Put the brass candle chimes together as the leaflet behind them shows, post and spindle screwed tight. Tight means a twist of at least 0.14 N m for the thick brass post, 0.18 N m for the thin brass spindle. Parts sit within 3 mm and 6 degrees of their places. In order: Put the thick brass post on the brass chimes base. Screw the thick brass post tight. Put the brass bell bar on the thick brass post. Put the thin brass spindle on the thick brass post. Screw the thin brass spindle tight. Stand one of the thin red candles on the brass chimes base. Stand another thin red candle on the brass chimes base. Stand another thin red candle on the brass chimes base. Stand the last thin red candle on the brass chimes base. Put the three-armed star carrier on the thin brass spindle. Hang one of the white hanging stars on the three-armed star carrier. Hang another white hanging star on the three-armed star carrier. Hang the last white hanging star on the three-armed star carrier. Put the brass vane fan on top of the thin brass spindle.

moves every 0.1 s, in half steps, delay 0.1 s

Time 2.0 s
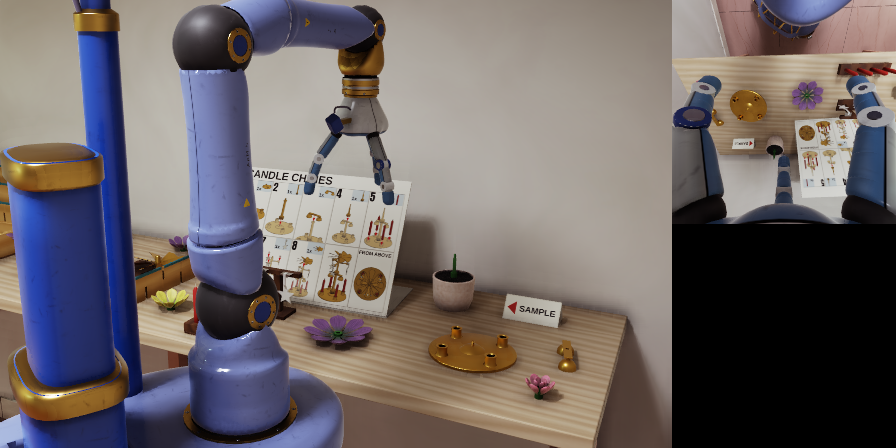C515 R509565544500600500448500586142t500418647i571541647m429541647e461506478

hold
R500496500
R500486500e500486500
R500472500e500470500
R500458500e500460500
R500448500e500458500
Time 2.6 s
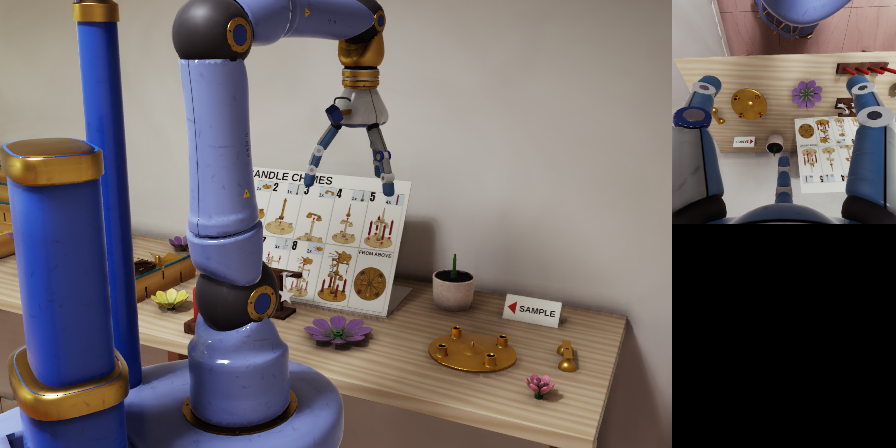C515 R509559544500600500448500586142t500418647i571541647m429541647e461501478

R500450500e500458500
R500458500e500458500
R500458500e500458500
R500456500e500458500
R500458500e500458500
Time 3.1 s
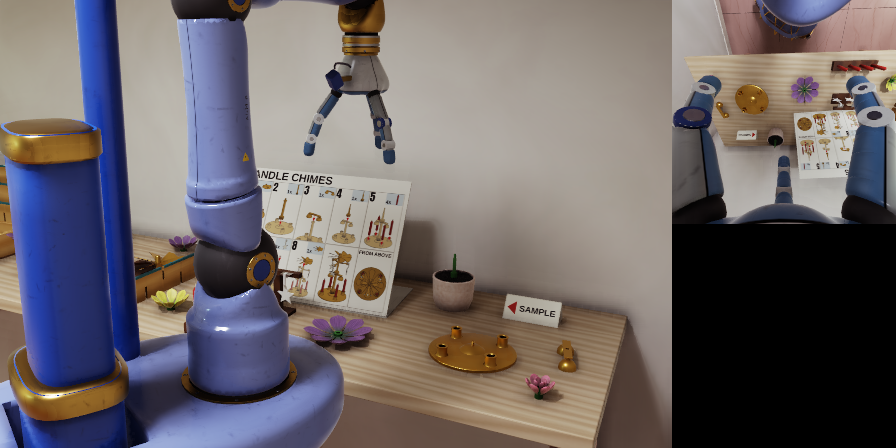C515 R509546544500600500448500586142t500418647i571541647m429541647e461490478

R500460500e500458500
R502460499e500458500
R502460499e500458500
R500458500e500458500
R500464500e499458498
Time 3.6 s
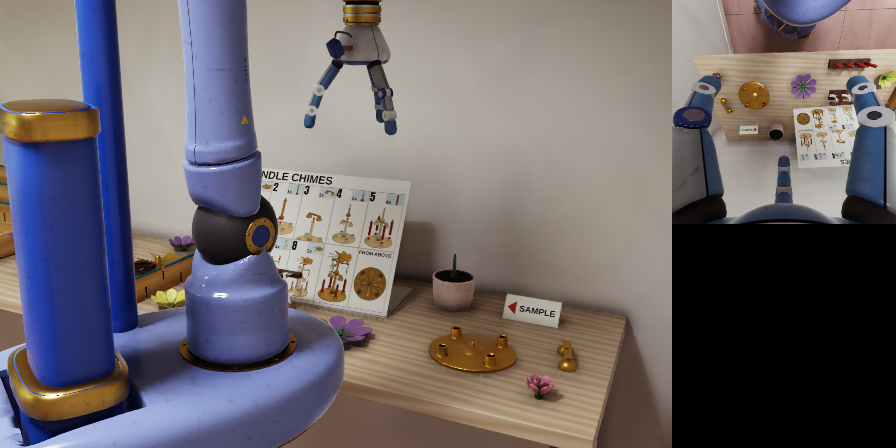C515 R509535544500600500448500586142t500418647i571541647m429541647e461478478

R500476500e499464498
hold
hold
hold
hold
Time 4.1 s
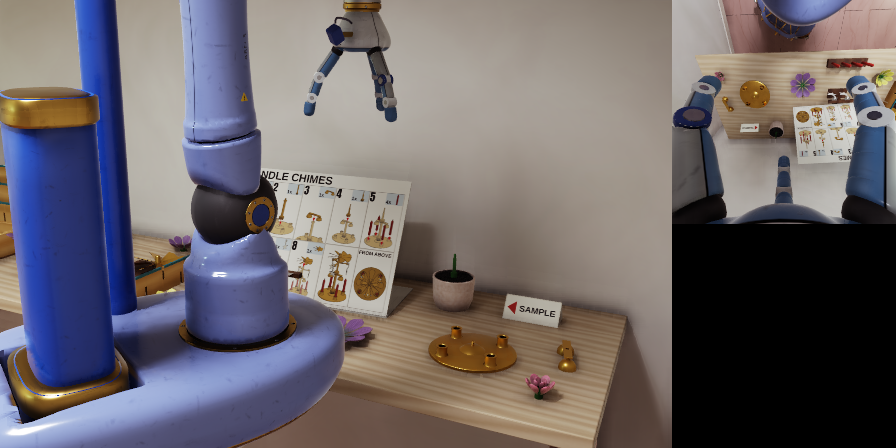C515 R509532544500600500448500586142t500418647i571541647m429541647e461474478

hold
R500498500500494500500t500503500i497499500m503498500
R500498500500490500500t500509500i493496500m507496500
Rt500512500i490494500m510494500
Rt500510500i491494500m509495500
Rt500508500i491495500m509495500
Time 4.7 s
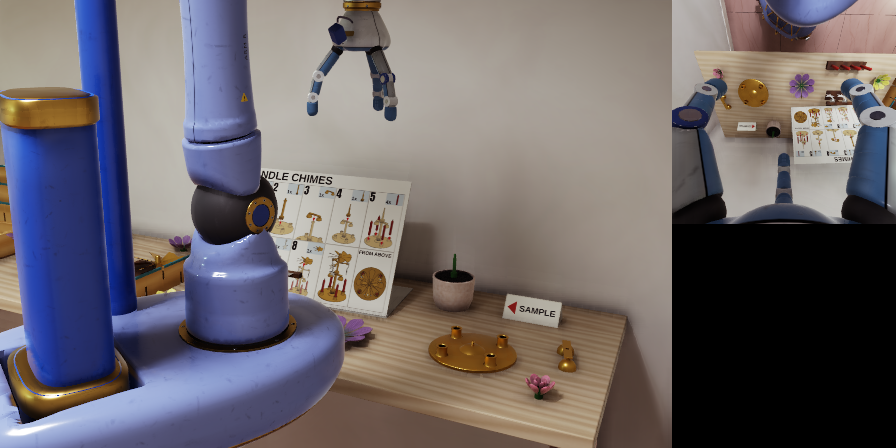C515 R509532544500600500444500583127t500428647i562536647m438536647e461474478

Rt500506500i491495500m509495500
Rt500505500i491495500m509495500
Rt500505500i491495500m509495500 B501504500
Rt500507500i491495500m509495500 B504514500
Rt500508500i491494500m509494500 B508527500
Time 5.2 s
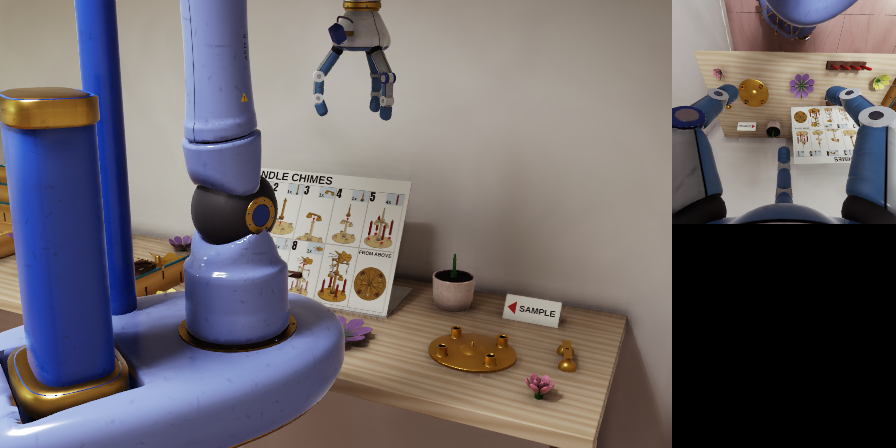C515 R509532545500600501444500583102t500438647i549529647m451529647e460474481

R497502505498500501500t500508500i490494500m510494500 B510536501
Rt500508500i490494500m510494500 B511539501
Rt500508500i490494500m510494500 B510535500
R502498499t500508500i489494500m511494500 B507525500
Rt500509500i489494500m511494500
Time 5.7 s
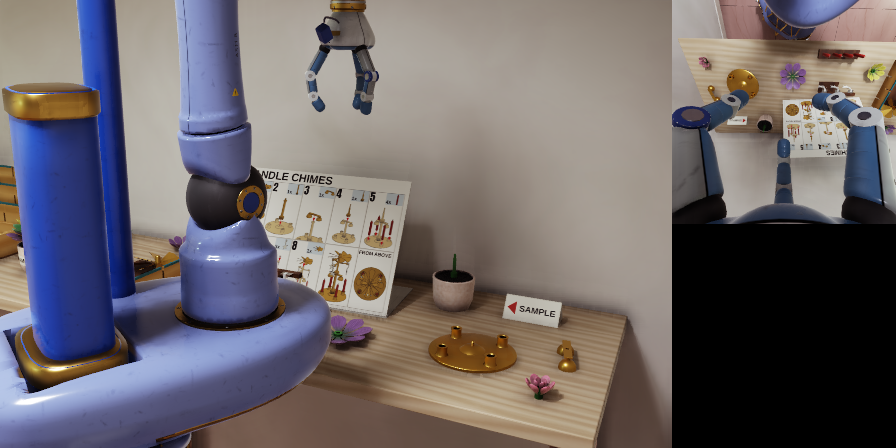C515 R503532564500600500444500583072t500450647i536520647m464520647e455474499

Rt500512500i489494500m511494500
Rt500512500i489494500m511494500
Rt500513499i495497499m505497499
Rt500513499i495497499m505497499
Rt500504499
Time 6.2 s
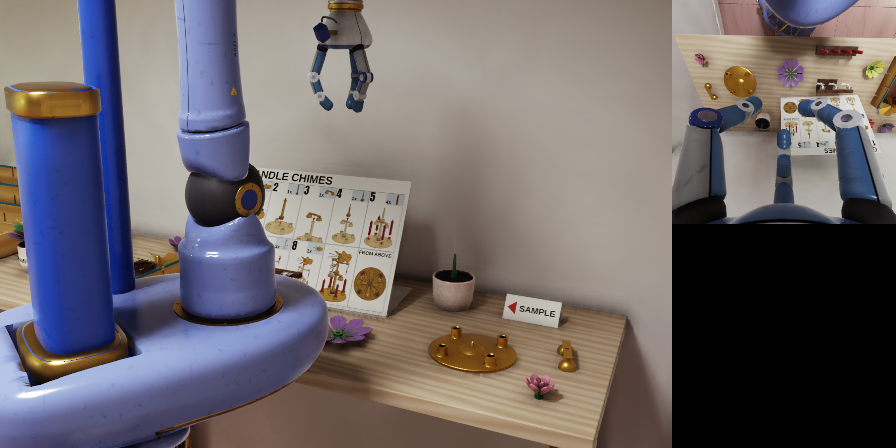C515 R503532565500600500444500583039t500467647i522513647m478513647e455474499

Rt500506498i488493496m512493496
Rt500502500i499500500m501500500
Rt500503501
Rt500502501i505503502m495503502
R496502501t500501500i499499500m501499500
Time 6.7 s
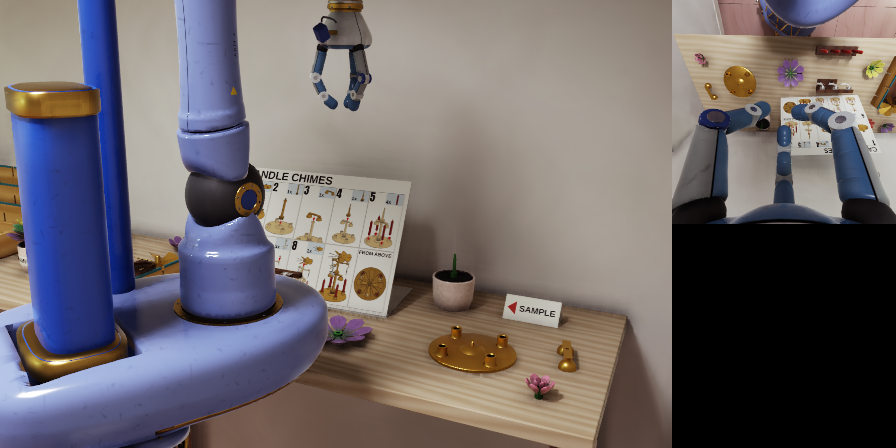C515 R503532565500600500444500583029t500474646i518511646m482511646e455474499

R481510508500498500500t500510496i487492494m513492494
R462520518t500502500i501500500m499500500
R439534527500496500500
R423544534500494500500
R414548539500492500500
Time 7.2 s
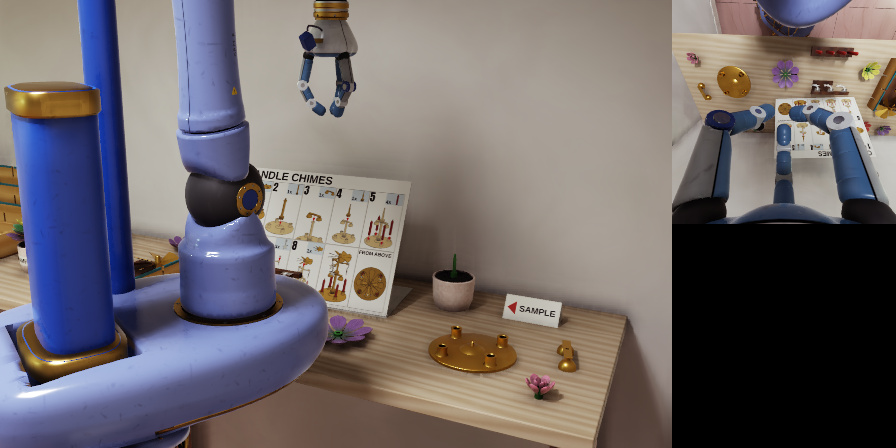C515 R493538569500600500442500582025t500478646i517510646m483510646e453474498

R410548540500492500500
R410548540501494502500
R410550540502494501500
R410550540502492501500
R410550540501492502500
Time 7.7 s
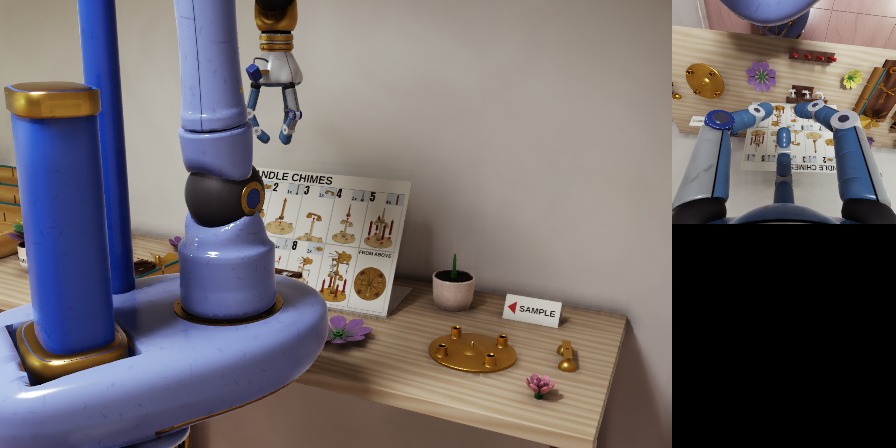C515 R468551581501600500437501578029t500477646i520511646m480511646e455474503

R410550542501494502500
R408550543502494501500
R408550543502492501500
R410550542502492501500
R410550542502492501500
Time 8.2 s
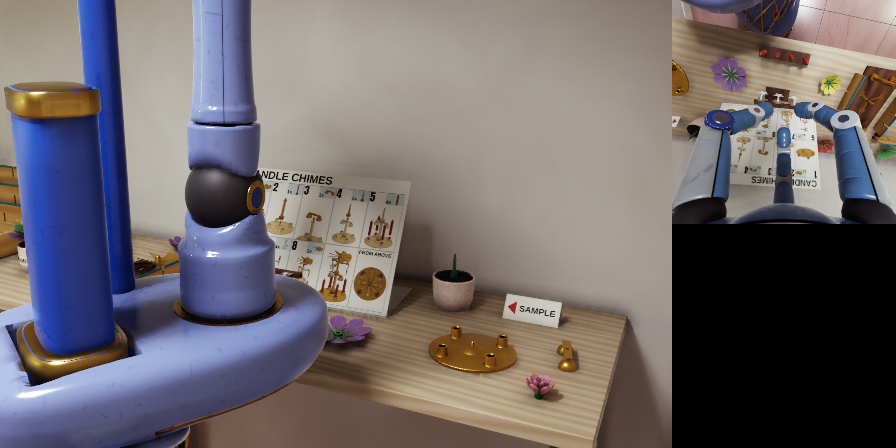C515 R444565592501600499432501573029t500477646i520511646m480511646e461475520

R408550543502494501500
R408550543501494502500
R409550545501492502500
R409550545502492501500
R408550543502494501500
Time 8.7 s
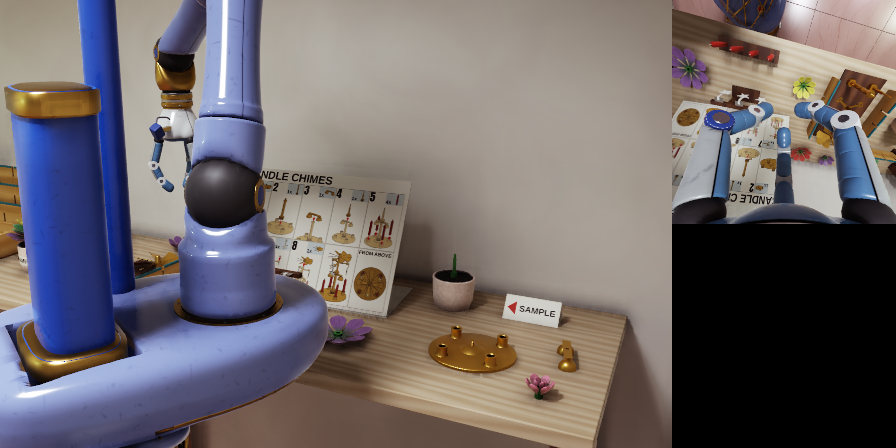C515 R419579603501600499427502569029t500477646i520511646m480511646e459485544

R408550543502494501500
R410550542502494501500
R410550542502492501500
R408552543502492501500
R413554543502494501500
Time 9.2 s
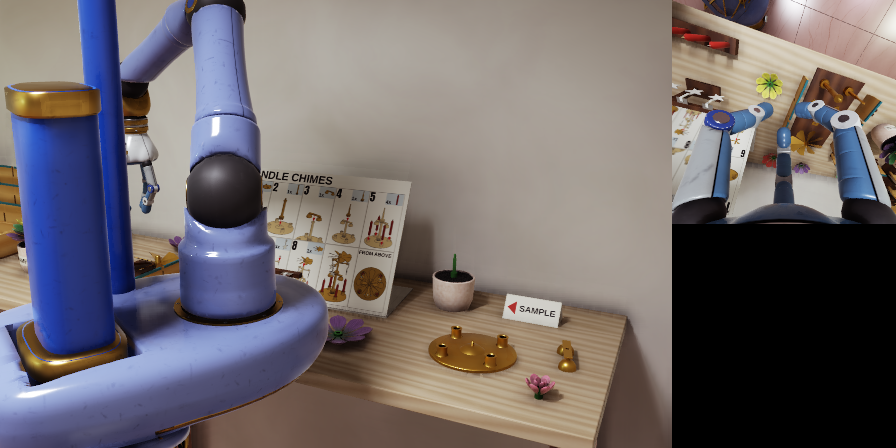C515 R394593614501600499423501564029t500477646i520511646m480511646e445501563

R415554543502494501500
R424556538502494501500
R438554529
R462542520
R483528512
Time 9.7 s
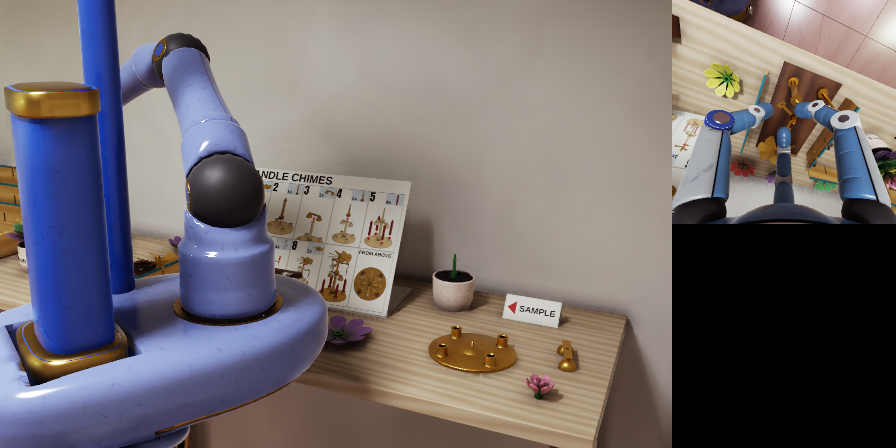C515 R374607623501600498420501560029t500477646i520511646m480511646e430520571

R495514506
R501506502502498501500
hold
hold
hold
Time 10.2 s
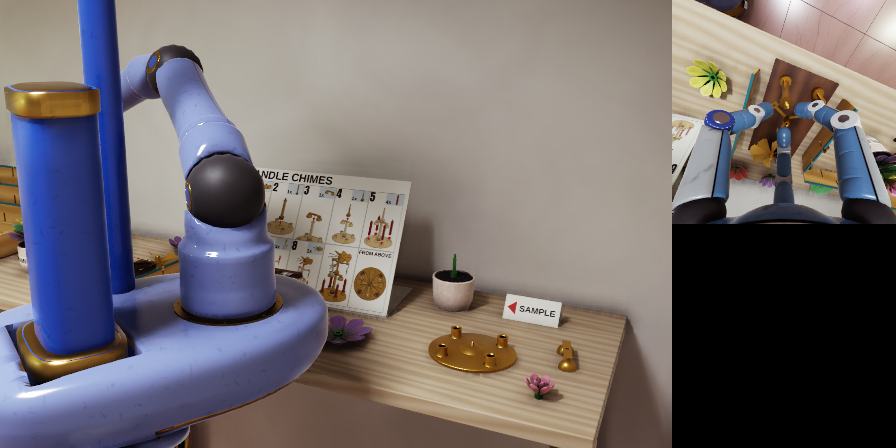C515 R373610624500600500420500560029t500477646i520511646m480511646e429521572

R498512499
R494528495500502500500
R494542495
R498548499
R499542498
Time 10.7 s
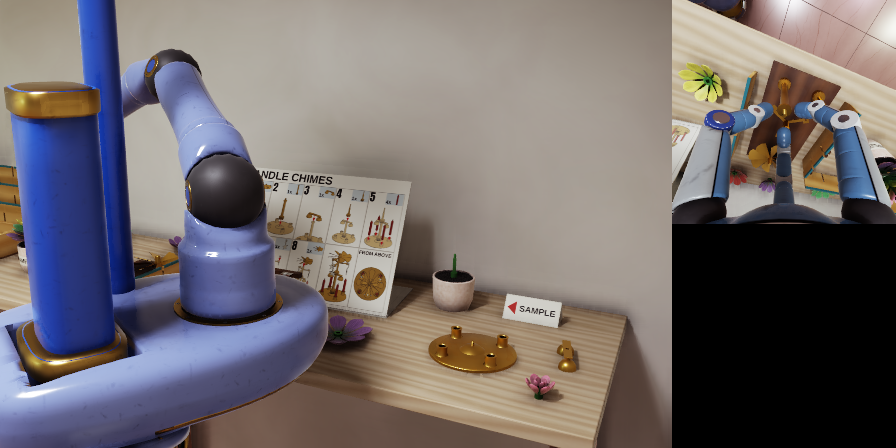C515 R372617623500600500420500560029t500477646i520511646m480511646e428525573

R499530498
R500516500
hold
R500498500
hold
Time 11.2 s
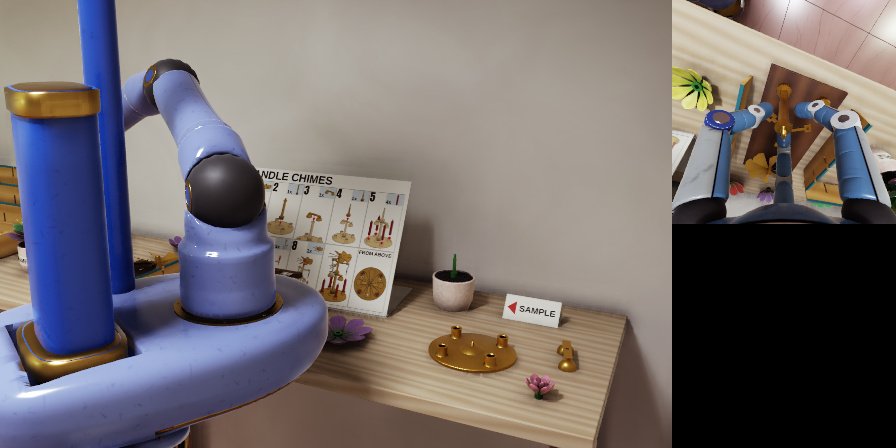C515 R372622623500600500420500560029t500477646i520511646m480511646e427527574

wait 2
Rt500504500i496498500m504498500
hold
Rt500504500
Rt500504500i496498500m504498500
Rt500504500i496498500m504498500
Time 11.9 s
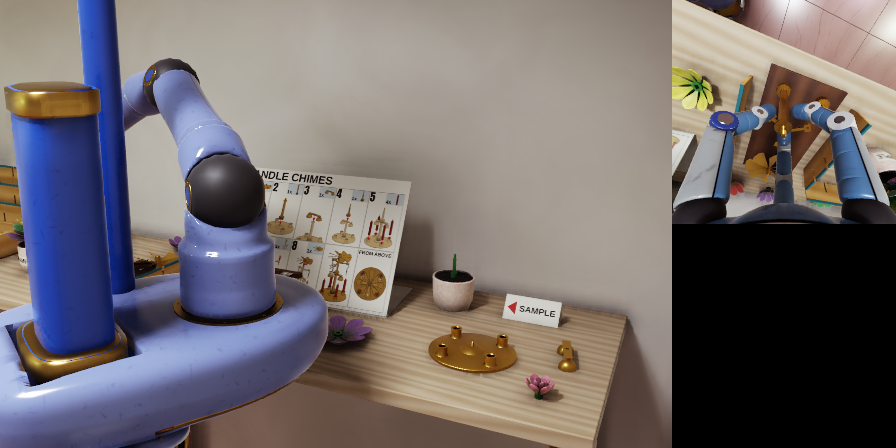C515 R372622623500600500420500560020t500482646i516509646m484509646e427527574

Rt500504500
Rt500504500i496498500m504498500
Rt500504500i496498500m504498500
Rt500504500i496498500m504498500
Rt500499500i501500500m504498500
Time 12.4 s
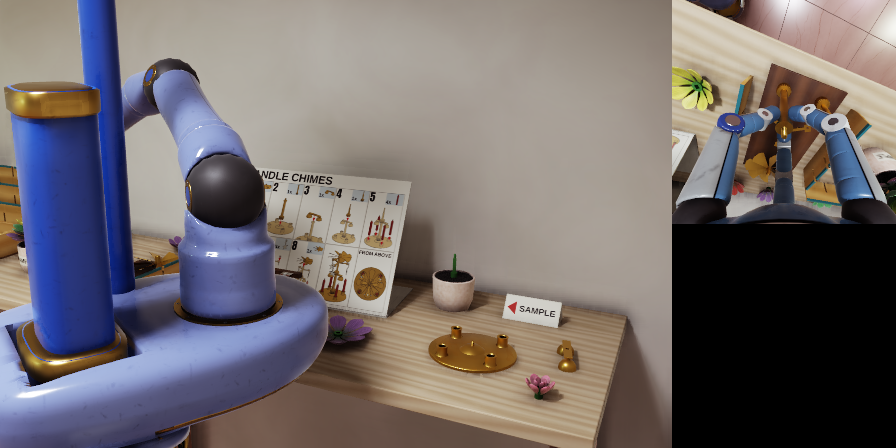C515 R372622623500600500420500560010t500487647i511507647m489507647e427527574

Rt500503499i496497498m503498498
Rt500507496i491494495m508495495
Rt500509496i489494494m508495495
Rm508495495
hold
hold
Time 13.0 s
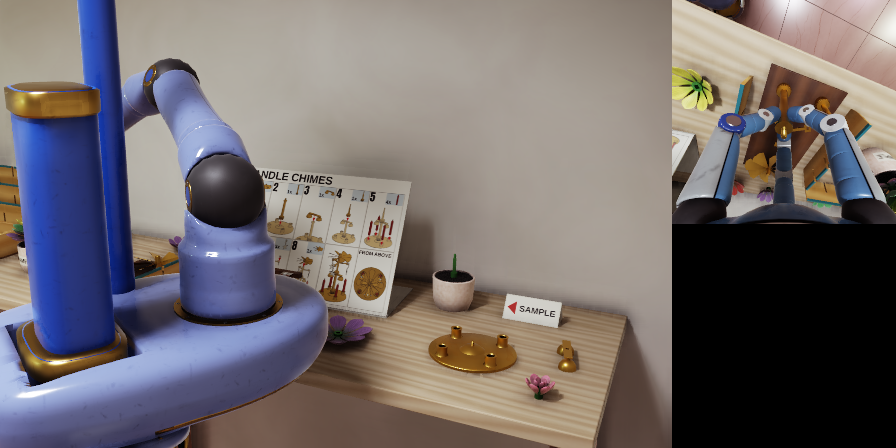C515 R372622623500600500420500560008t500487646i511506646m490506646e427527574

R500478500i491494495
R504454499
R513430496500496500500
R527414492500492500500
R553422482500488500500t500509495i489493493m510494494
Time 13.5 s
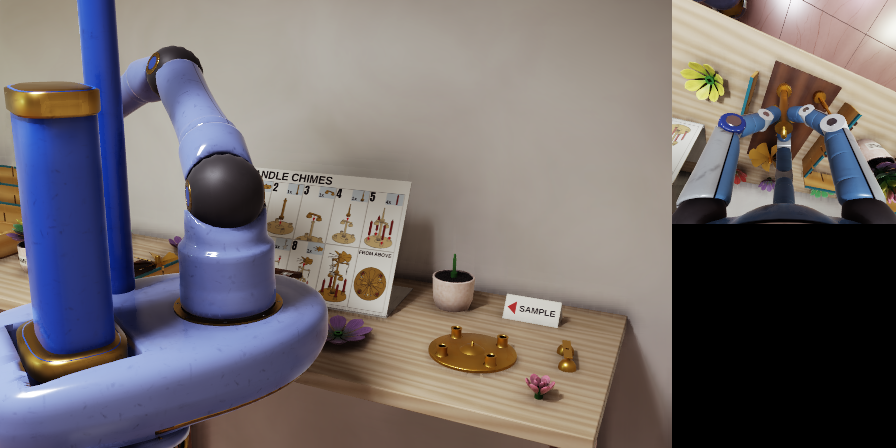C515 R375609623500600500419500558008t500487646i511506646m490506646e431518571

R578440474500484500500t500510495i488492493m511493493
R596464471498482501500t500511494i487492492
R601486469498484499500m512493493
R605498466498484499500t500510495
R607504465498482499500
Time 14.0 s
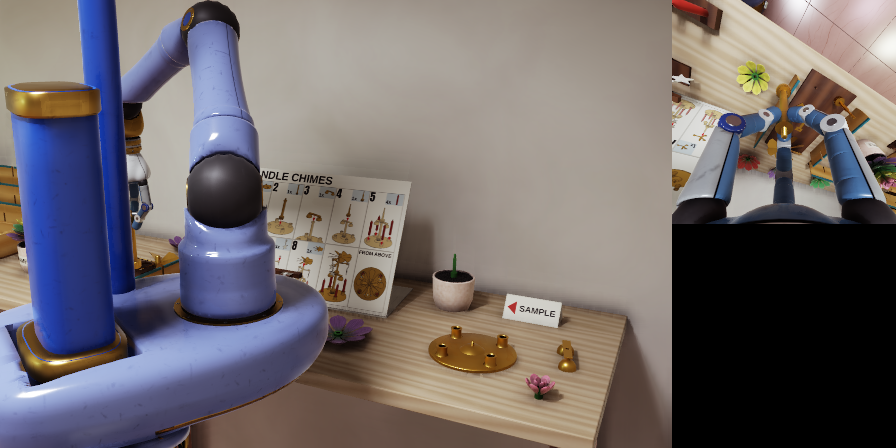C515 R399601615499600501411499545007t500488646i510506646m490506646e450500563

R607506467498484499500
R605506468499484498500
R605506466499484498500
R605506466498482499500
R605506468498482499500
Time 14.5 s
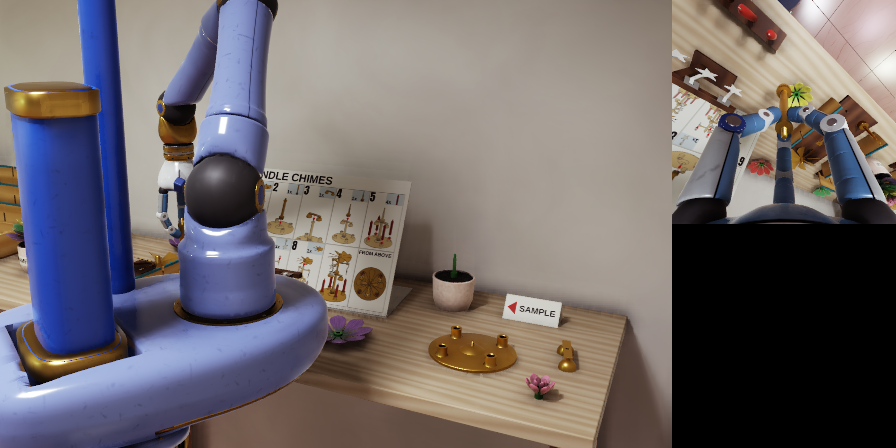C515 R428602606500600501405499530007t500488646i510506646m490506646e466491553

R603504468498484499500
R603504467498484501500
R605506466500484500500
R605506466499484498500
R603506467499484498500
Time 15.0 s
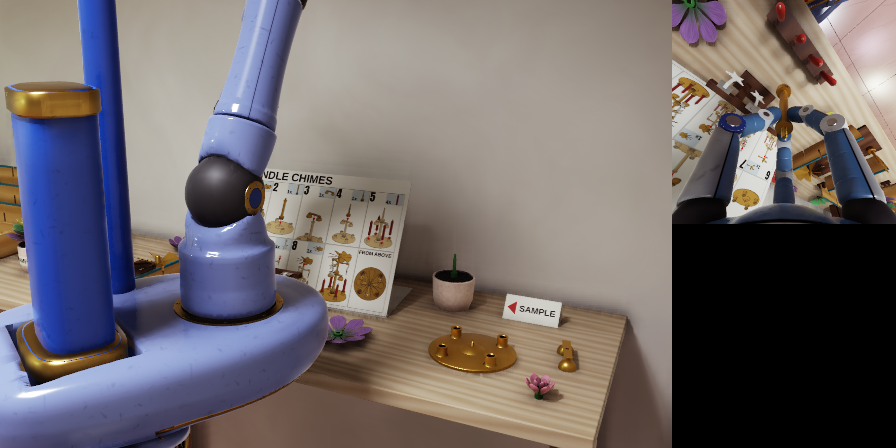C515 R456604597499600501401499515007t500488646i510506646m490506646e479486541

R603504468498484499500
R603504468498484499500
R603506467499484498500
R603506467500484500500
R603506467500484500500
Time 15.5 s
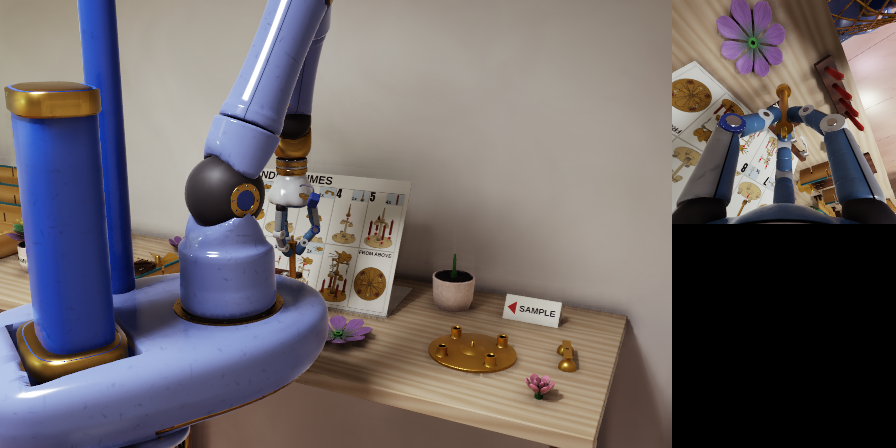C515 R484606588499600500400499500007t500488646i510506646m490506646e490485531

R605506468499484498500
R603504468499484498500
R601504469499484498500
R603504468499484498500i488491492m511493493e548516466
R603506467500482500500
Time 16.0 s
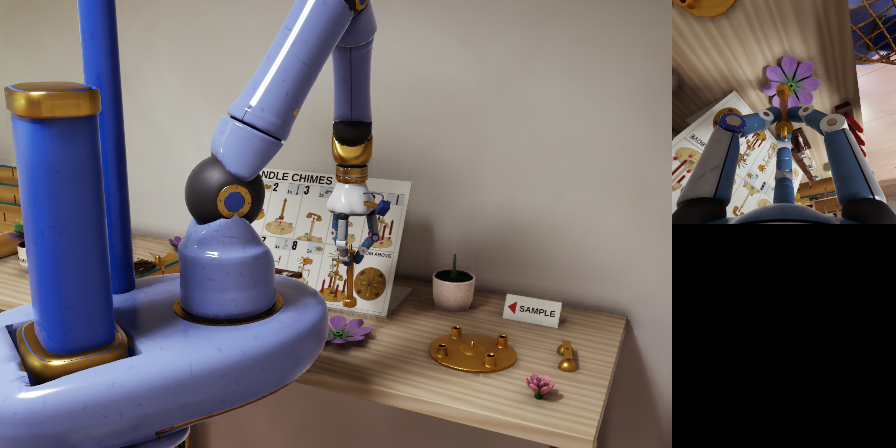C515 R512608579499600500401499484007t500488646i510506646m490506646e502488522

R605506468500482500500
R603506468499484498500
R603504468499484498500
R603506467499484498500
R605508466501484498500
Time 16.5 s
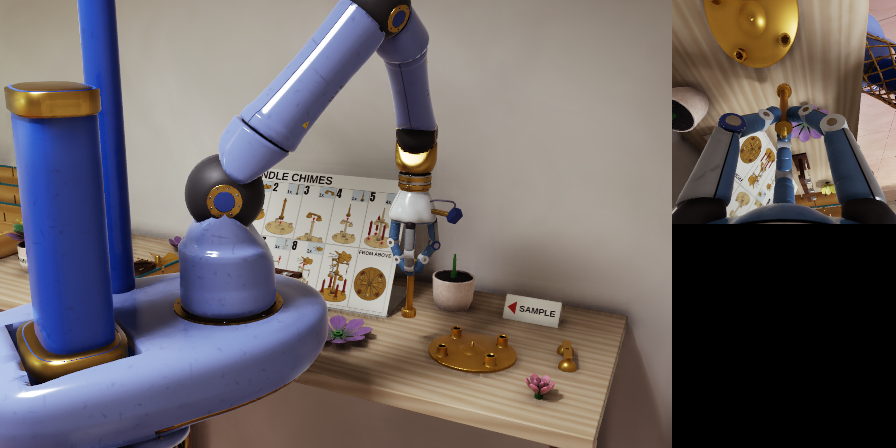C515 R541609570499600499405499468007t500488646i510506646m490506646e515495513

R601510469501486498500
R590514473499488498500
R575520477499490498500
R550522485
R525518492
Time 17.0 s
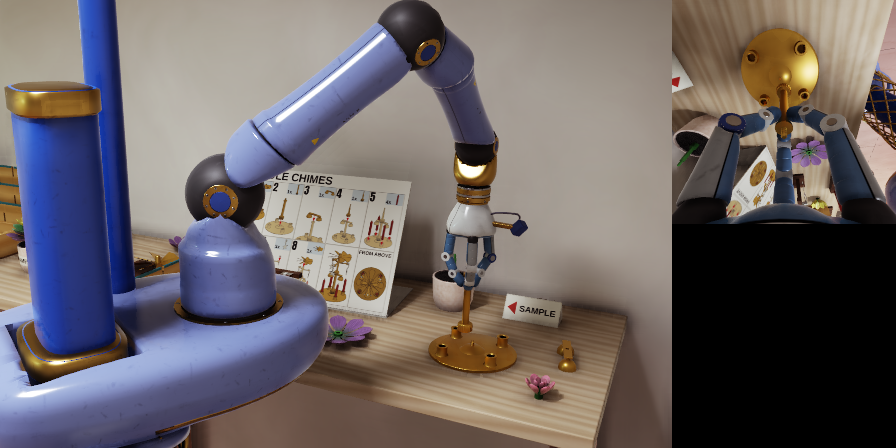C515 R563614563499600499409499459007t500488646i511506646m490506646e525505508

R508510500
R501504502
hold
hold
hold
hold
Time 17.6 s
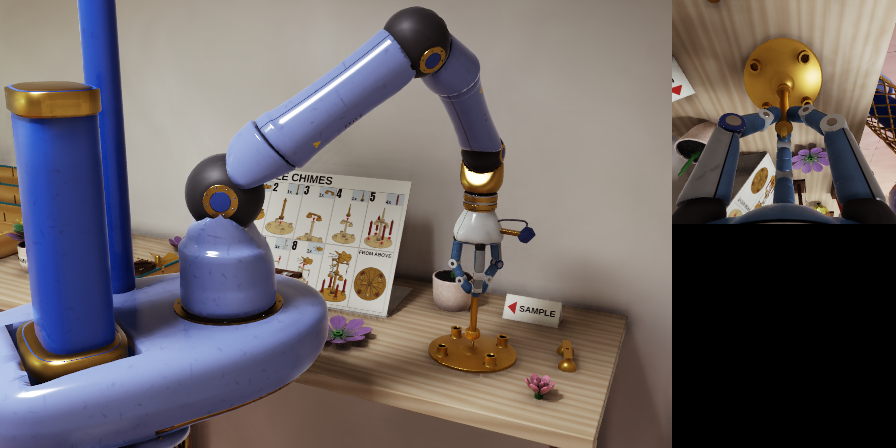C515 R564616563500600500409500459007t500488646i511506646m490506646e526506509

hold
R502502499
R502506499
R502506499
R500506500
R500508500
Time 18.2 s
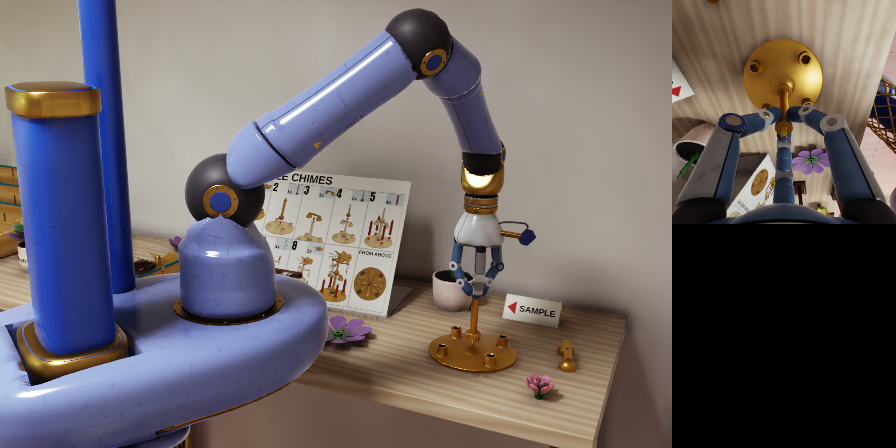C515 R564617563500600500409500459007t500488646i511506646m490506646e526507509

R500508500
R500506500
hold
R499502498
R499502498
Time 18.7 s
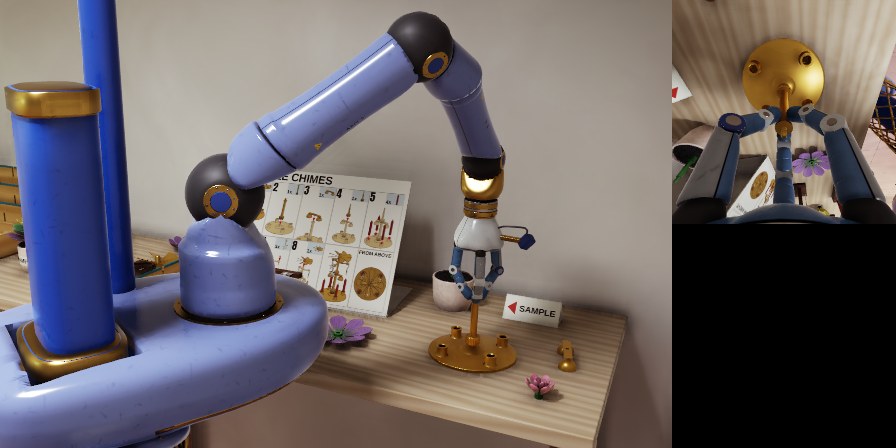C515 R564619563500600500409500459007t500488646i511506646m490506646e527507509

R500502500
R500502500
hold
hold
R499500498500544500500
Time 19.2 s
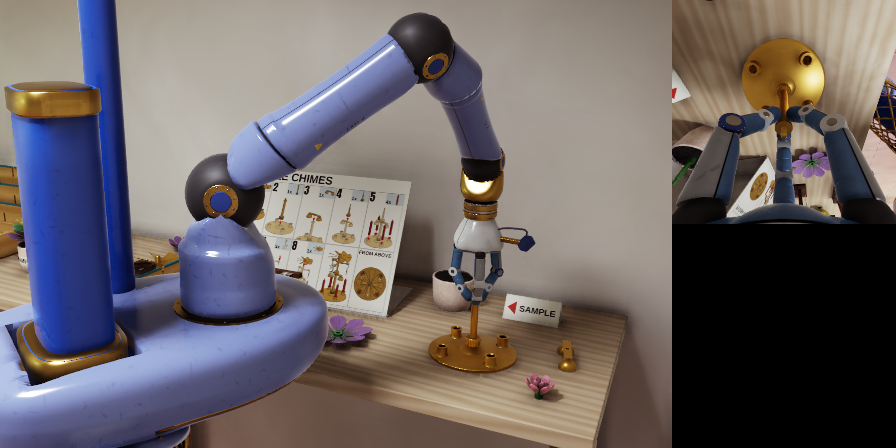C515 R564620563500600500409500459007t500488646i510506646m490506646e527508510

R499500498500590500500
R499500498500606500500
R499500498500608500500
R499500498500608500500
R498500499500608500500
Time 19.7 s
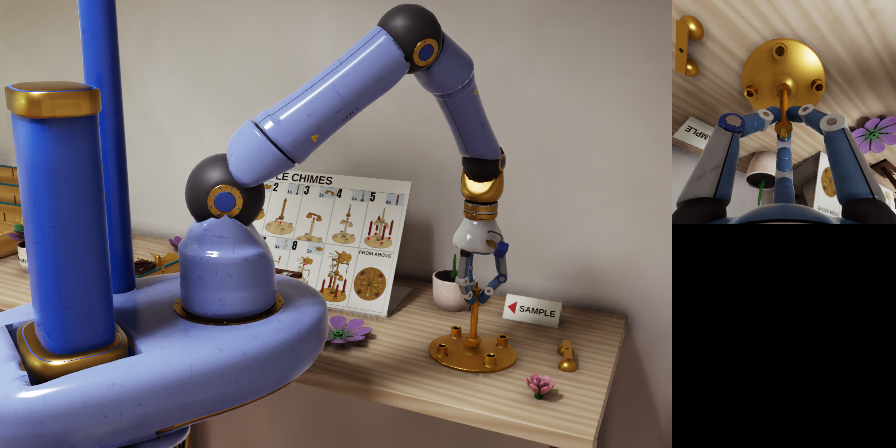C515 R564620563500600500412500548007t500488646i510505646m490506646e523504517

R498500499500608500500
R498500499500606500500
R498500499500608500500
R498500499500608500500
R498500499500608500500
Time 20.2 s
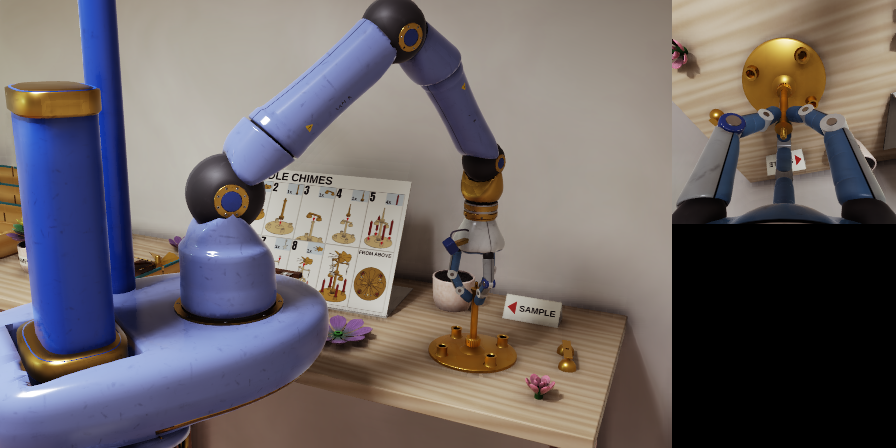C515 R565620563501600500494500600007t500488646i510506646m490506646e518501525

R498500499500608500500t501511494i488492493m510492493
R496500499500606500500
R496500499500608500500
R496500499500606500500
R496500499500608500500
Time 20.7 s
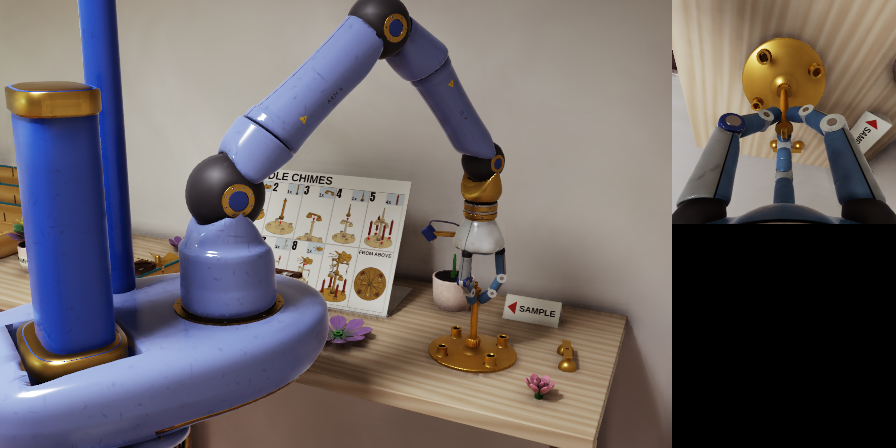C515 R565620563501600500581499559007t500488646i510506646m490506646e513500533

R496500501500608500500
R496500501500608500500
R496500501500606500500
R496500501500606500500
R498500501500608500500
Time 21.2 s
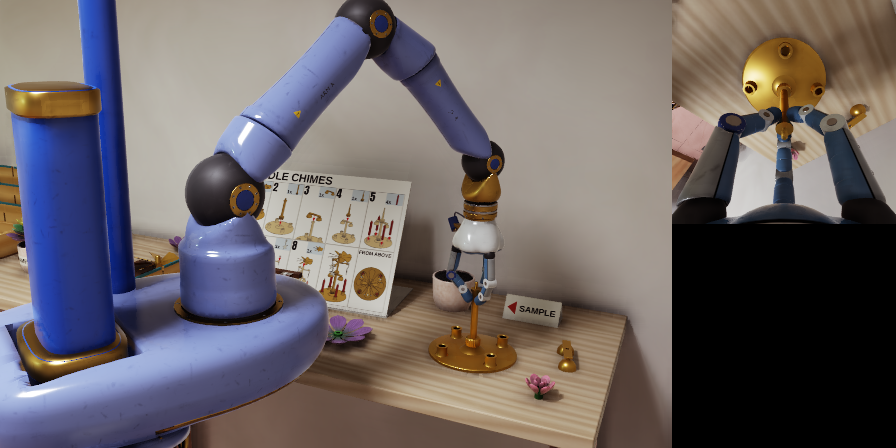C515 R564620562501600499593499463007t500488646i511506646m490506646e508501541

R498500501500608500500
R496500501500608500500
R498500501500606500500
R498500501500606500500
R498500501500606500500
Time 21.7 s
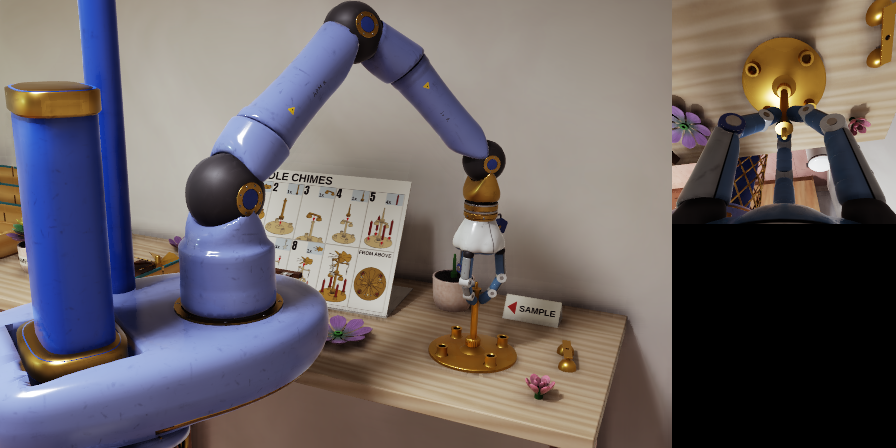C515 R564620562500600500518500402007t500488646i511506646m491506645e504504549

R498500501500606500500
R498500501498608501500
R498500501498606501500t501510495i486493492
R498500501500600500500
R500500500500562500500
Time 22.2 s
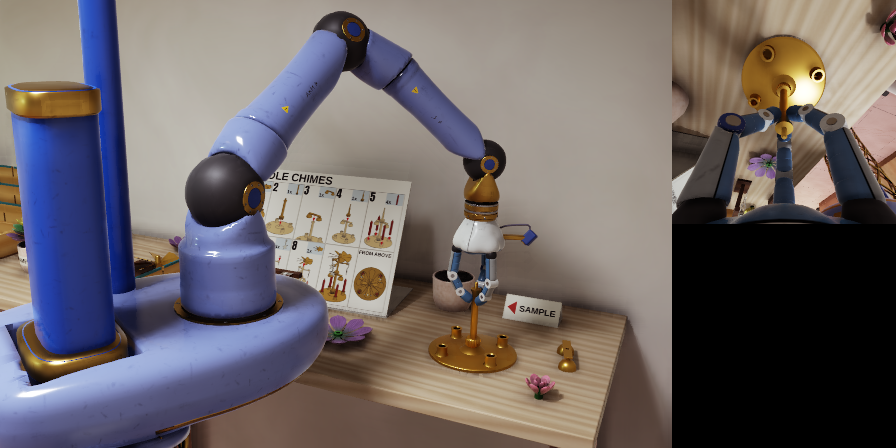C515 R564620563500600500428500430008t500488646i511505646m491506645e500507557

R500500500500522500500
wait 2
Rt500505497i493496496m505496497
Rt500501500i499500500m501500500
Rt500499500i501500500m499500500
Rt500499500i501501500m498501500
Rt500498500i502501500
Rt500497500i502502500m497501500
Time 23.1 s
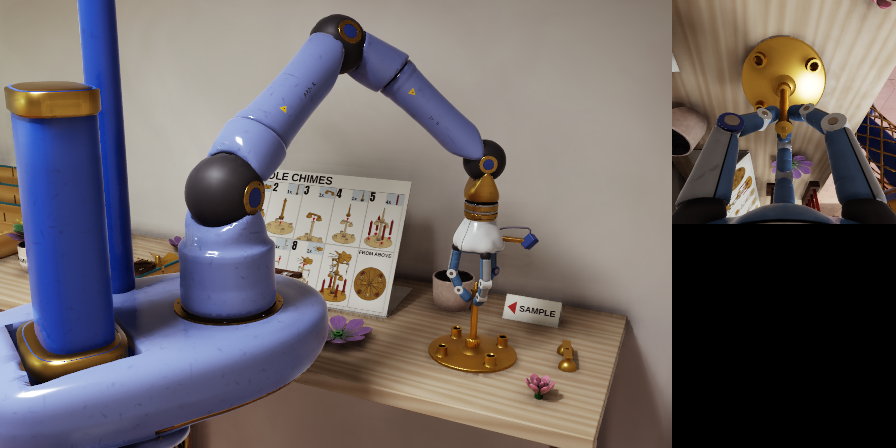C515 R564620563500600500422500438013t500485646i513507647m489507646e499508557

Rt500497500i502502500
Ri502502500m497501500
Rm498502500
Rt500499500m498502501
R500500500500476500500
R500500500500434500500m498501501
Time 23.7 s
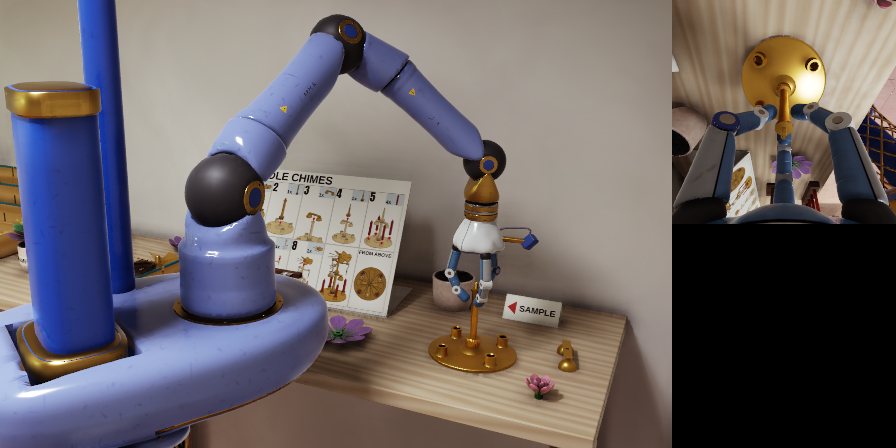C515 R564620563500600500426500432019t500482646i516509647m485509646e500508557

R499500498500404500500m499500500
R499498498502394499500
R500498500502394499500
R500500500502392499500
R500500500500392500500
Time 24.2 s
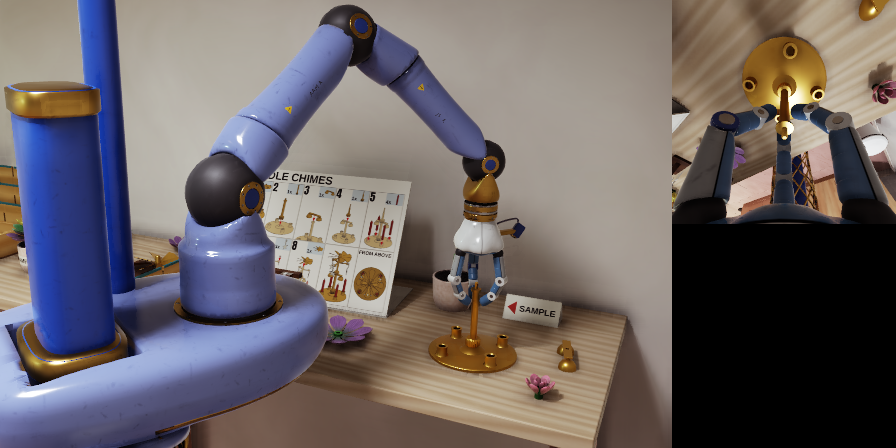C515 R564620563500600500514500401020t500482646i516509647m484509646e504504549

R500498500500394500500
R500498500502394501500
R500500500502394501500
R500500500502394499500
R499500498500394500500
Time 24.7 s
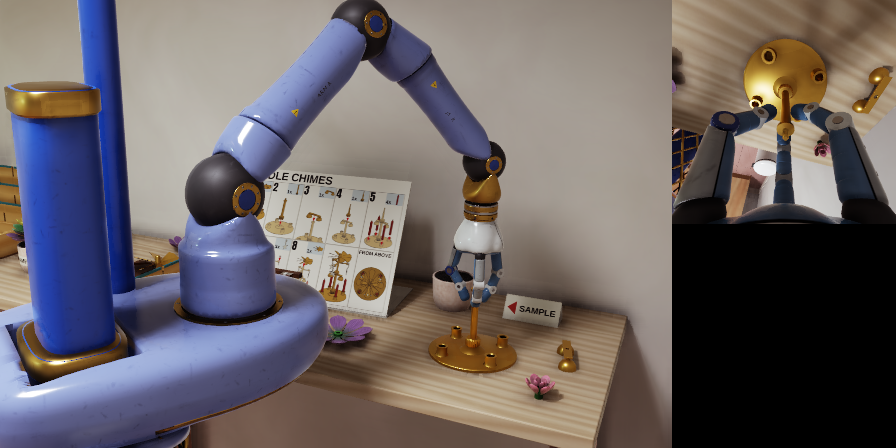C515 R564620563500600500591500458020t500482646i516509647m484509646e509501541

R499498498500394500500
R502498499500394500500
R500500500501394502500
R500500500501394502500
R500500500502394499500
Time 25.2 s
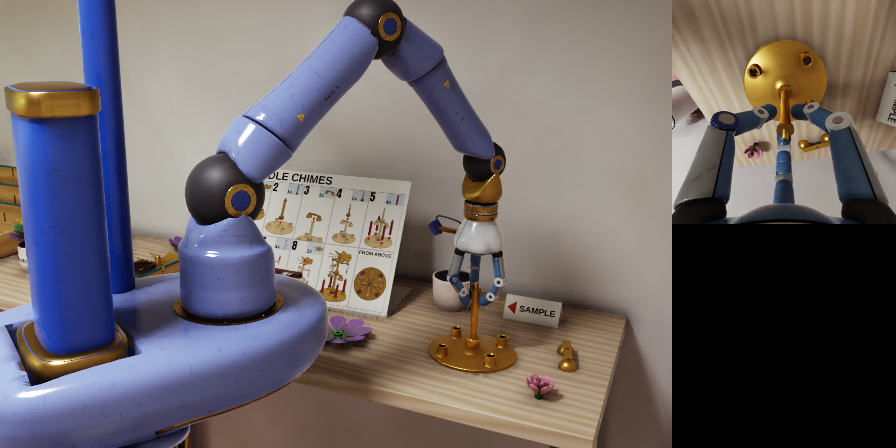C515 R564620563499600500584501554020t500482646i516509647m484509646e514501533

R500500500502394499500
R500500500500394500500
R500500500501394502500
R500498500501394502500
R500498500500394500500
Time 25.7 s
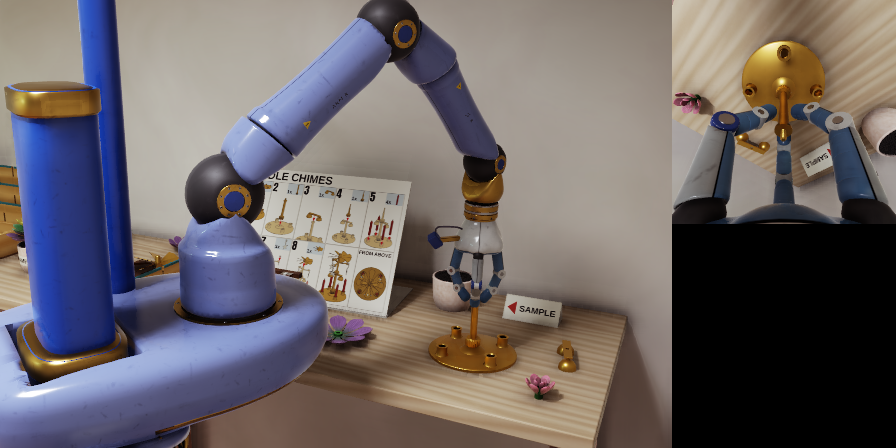C515 R564620563499600500499500600020t500482646i516509647m484509646e518502525

R500500500500394500500
R500500500500392500500
R502500499502392499500
R500500500502394501500
R499500498501394502500
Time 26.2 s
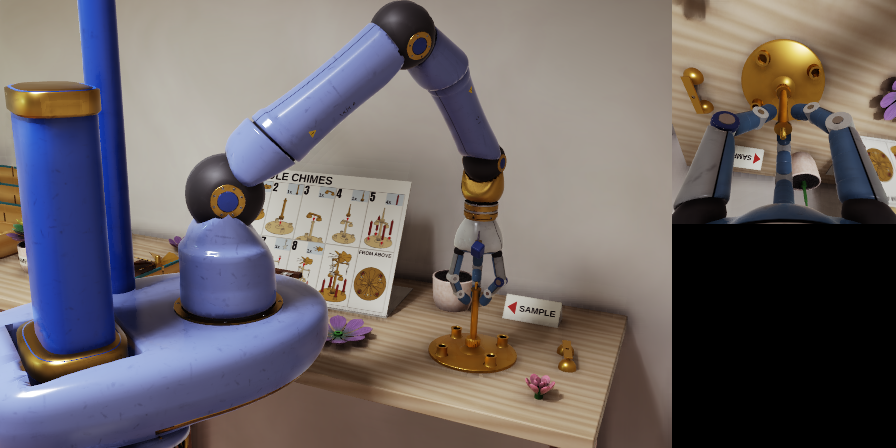C515 R564620563499600500415499553020t500482646i516509647m484509646e523504517

R500500500500394500500
R500500500500394500500
R500500500502394499500
R500500500502418499500
R500500500500460500500
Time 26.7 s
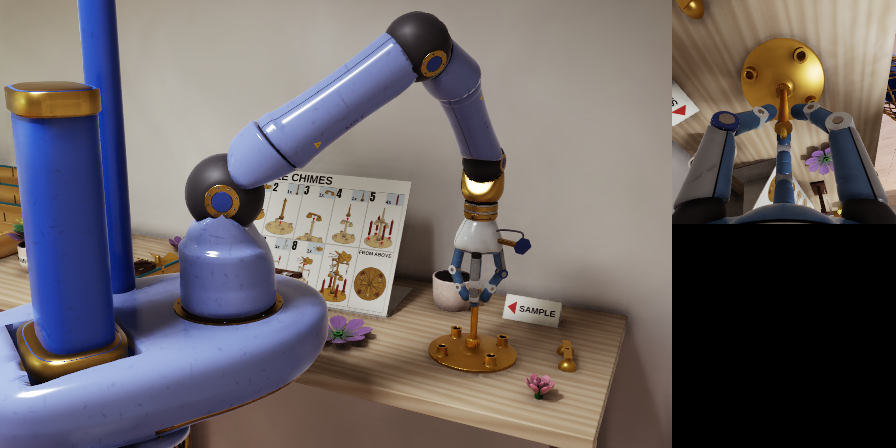C515 R564620563500600500407500463020t500482646i516509647m484509646e527508510

hold
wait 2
Rt500504500i496498500m504498500
hold
Rt500504500i496498500m504498500
Rt500504500i495497500m504498500
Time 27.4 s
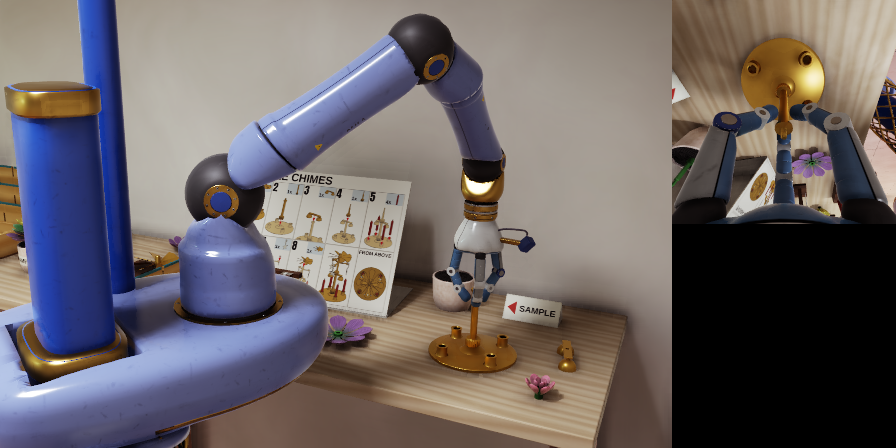C515 R564620563500600499409499459014t500485646i513507647m487507647e527508510

Rt500505500m504498500
Rt500499500i499500500m504498500
Rt500502499i496498498m503498499
Rt500507496i491495494m507495495
Rt500509496i489493494m509495494
hold
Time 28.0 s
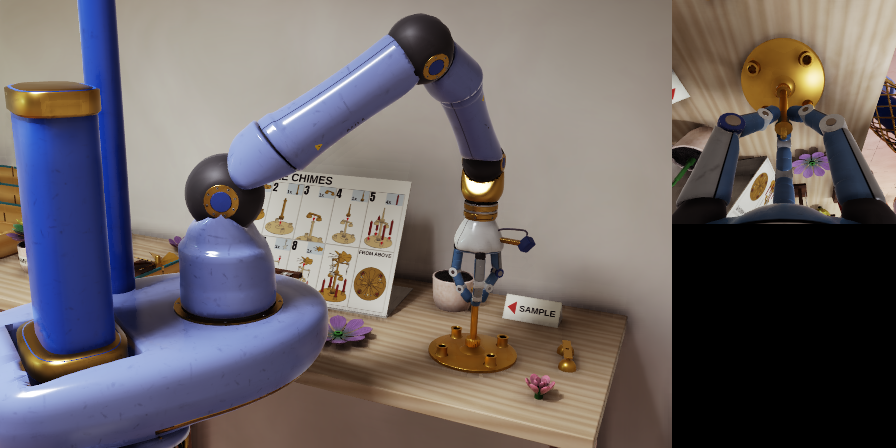C515 R564620563500600499409499459008t500487646i510506647m490506646e527508510

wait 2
R499498498500544500500
R499498498499588498500
R500500500499606498500t500508496i489494494m509494495
R500498500500608500500t500510496i488493493m510493494
R499498498500606500500t500511495i487493492m511492493
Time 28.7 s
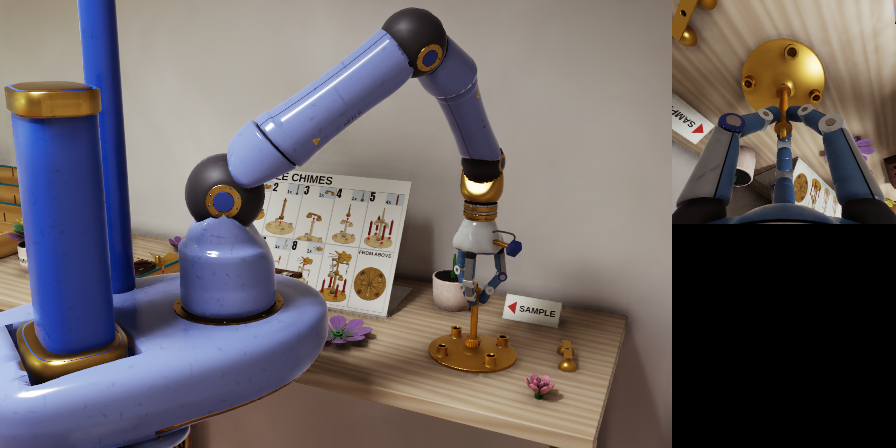C515 R564620563500600500402500520008t500487646i510505647m490506646e524505515

R499500498499608498500i486492491m512492492
R498500499498608499500t500511494
R498498499498608501500
R499498498500606500500i487492492
R498498499499606498500
